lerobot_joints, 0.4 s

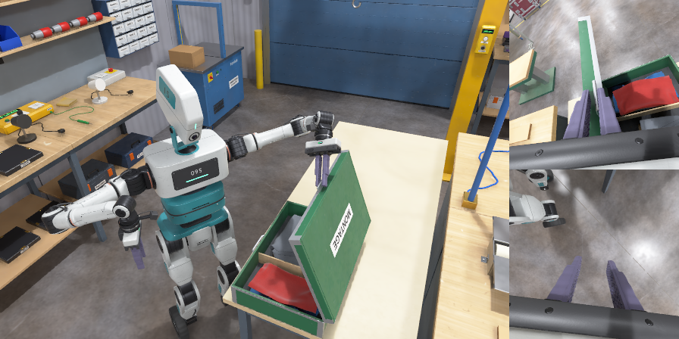R joints 91 76 -69 127 -76 107 -17, 331 -320 267, 0 0 -100, 94 -34 0, 45. L joints 125 75 -91 92 -63 72 -45, 533 342 478, 61 -49 -62, -78 -50 -37, 14. Torso joints 397. Base. Camera 1391 -397 1319, -72 39 -57, 50 87 -4
{"right_j1.pos": 91.3, "right_j2.pos": 75.7, "right_j3.pos": -68.8, "right_j4.pos": 126.8, "right_j5.pos": -76.0, "right_j6.pos": 107.4, "right_j7.pos": -16.8, "right_grip.pos": 35, "left_j1.pos": 124.9, "left_j2.pos": 75.2, "left_j3.pos": -91.5, "left_j4.pos": 91.9, "left_j5.pos": -63.2, "left_j6.pos": 72.4, "left_j7.pos": -45.4, "left_grip.pos": 11, "t1.pos": 396.6, "forward.pos": 0.0, "left.pos": 0.0, "turn_left.pos": 0.0}

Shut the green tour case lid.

{"right_j1.pos": 91.3, "right_j2.pos": 75.7, "right_j3.pos": -68.8, "right_j4.pos": 126.8, "right_j5.pos": -76.0, "right_j6.pos": 107.4, "right_j7.pos": -16.8, "right_grip.pos": 35, "left_j1.pos": 122.4, "left_j2.pos": 70.5, "left_j3.pos": -91.4, "left_j4.pos": 85.4, "left_j5.pos": -63.0, "left_j6.pos": 71.0, "left_j7.pos": -48.2, "left_grip.pos": 10, "t1.pos": 396.6, "forward.pos": -30.3, "left.pos": 0.0, "turn_left.pos": 0.0}
